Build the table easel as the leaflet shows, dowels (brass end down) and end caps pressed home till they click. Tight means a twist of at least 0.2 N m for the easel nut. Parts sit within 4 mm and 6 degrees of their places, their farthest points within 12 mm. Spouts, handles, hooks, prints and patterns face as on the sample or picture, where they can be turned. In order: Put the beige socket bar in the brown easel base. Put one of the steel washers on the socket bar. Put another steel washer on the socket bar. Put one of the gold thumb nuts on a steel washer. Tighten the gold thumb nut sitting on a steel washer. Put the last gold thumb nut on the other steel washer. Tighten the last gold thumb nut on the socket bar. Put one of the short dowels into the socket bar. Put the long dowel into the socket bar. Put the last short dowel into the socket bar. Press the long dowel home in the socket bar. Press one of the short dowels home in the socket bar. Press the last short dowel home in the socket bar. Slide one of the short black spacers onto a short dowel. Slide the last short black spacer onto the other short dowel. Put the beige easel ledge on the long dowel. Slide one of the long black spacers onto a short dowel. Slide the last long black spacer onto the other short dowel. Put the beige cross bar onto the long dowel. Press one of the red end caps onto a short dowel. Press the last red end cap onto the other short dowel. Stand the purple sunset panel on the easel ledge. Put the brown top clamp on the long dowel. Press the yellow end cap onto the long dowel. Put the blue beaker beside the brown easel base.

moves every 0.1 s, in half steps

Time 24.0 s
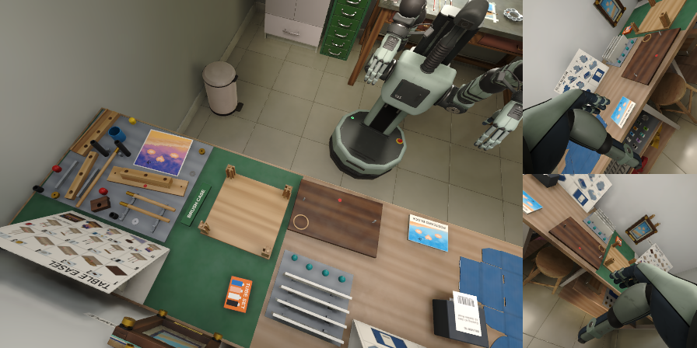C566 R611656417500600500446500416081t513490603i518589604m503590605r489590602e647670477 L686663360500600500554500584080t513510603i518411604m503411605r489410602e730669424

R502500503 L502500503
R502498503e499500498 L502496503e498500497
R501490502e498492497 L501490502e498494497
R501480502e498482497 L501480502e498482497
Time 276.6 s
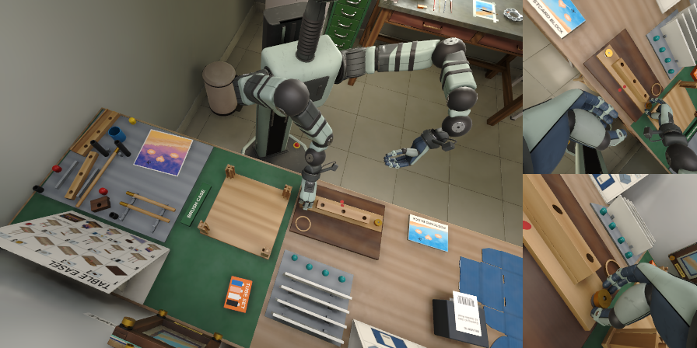C566 R556729326500600500493500400033t512517604i520562605m505562605r492534555e524624359 L615680345404529500473409532019t512477605i518445605m504445605r490444602e662640423

R500500502500412498500
R500498502500414500500i500499500m500499500
R498498502500414500500t500504500i500496500m500495500
R500498500500414500500t500508500i500492500
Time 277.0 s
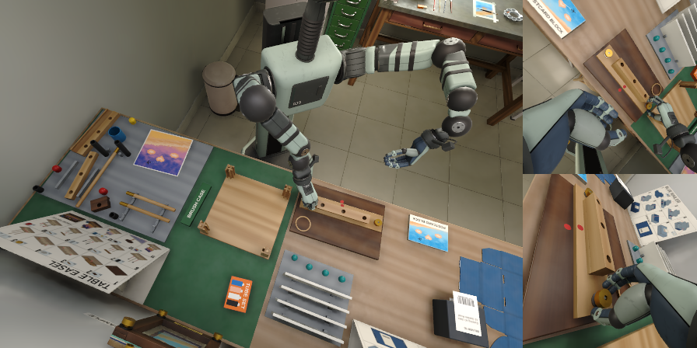C566 R556729326500600500554500416031t512517604i520561605m505561605r492534555e502624353 L615680345404529500473409532019t512477605i518445605m504445605r490444602e662640423

R500500500498426500500t500509500i500495500m500495500
R500500500498442500500t500500501i500496500m500495500
R500498500500480500500t500497500i500496500m500495500
R500498502500524500500t501503499i500499500m500499499e514500498
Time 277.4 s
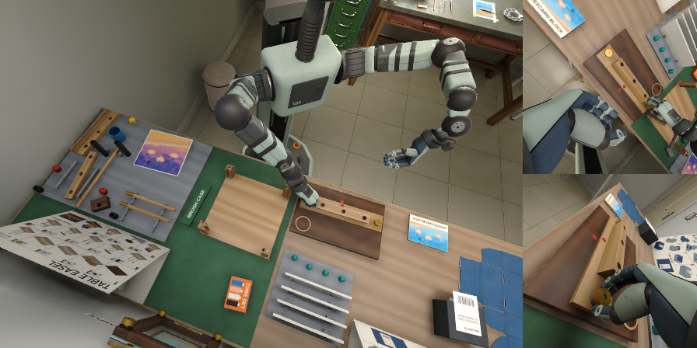C566 R556729325500600500581499442023t512520605i520556605m505554605r492534555e489628351 L614680345404529500472409532019t512477605i518445605m504445605r490444602e662640423

R499498504500558500500t501509498i499497499m500499499r500500498e546492502
R497500504500578500500t501508498
R498498502500588500500t501505499r500500497
R500496500498590500500t502505499i500496499
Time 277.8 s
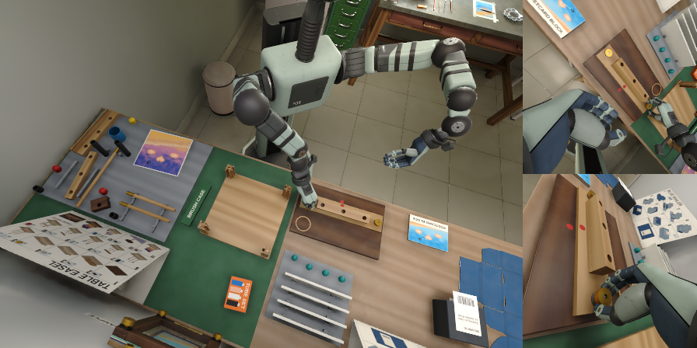C566 R555729326500600500543500410020t512522604i520556605m505554605r492534553e505624353 L614680345404529500472409532019t512477605i518445605m504445605r490444602e662640423

R500496500498594500500t502506499m500498499r500500498
R500498500498598500500t502509498r500500498e609516527
R498498500500604500500t503510498i499496499m500497499r500500498
R498496502500606500500t503512497i499496499r500500498
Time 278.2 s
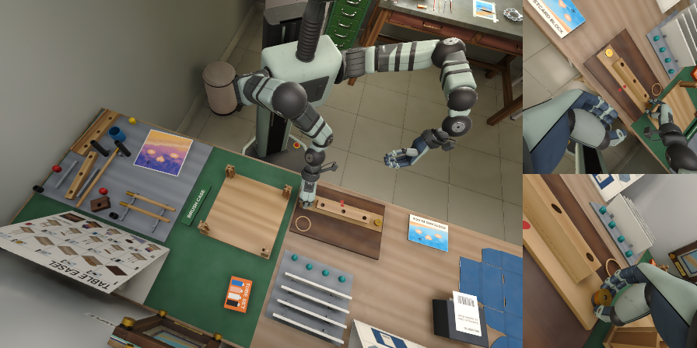C566 R556730326501600500475500403020t511522604i520554605m505554604r492534551e527626359 L615680345404529500473409532019t512477605i518445605m504445605r490444602e662640423

R498496502498604500500t503508498i499497499m500498499
R500498500498584500500t501502500i500499500m500500499r500500501
R500496500500554500500t500499500i501500500m500501500
R498496500500508500500i500501500m500501500
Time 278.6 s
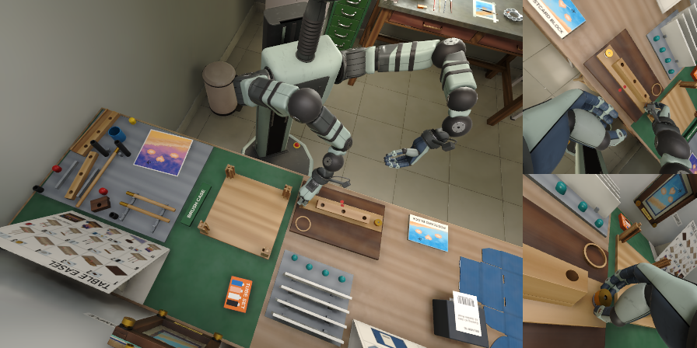C566 R556729326501600499425500434021t510521604i520555605m505555604r492534551e537632360 L615680345404529500473409532019t512477605i518445605m504445605r490444602e662640423

R496498499500464500500t501499500i500501500m500501500
R496500499502428500500t501499500i500502500m500501500
R498500502502406500500t501497500i500504500m500503500e449468491
R498498502500398500500t500496500i500504500m500504500
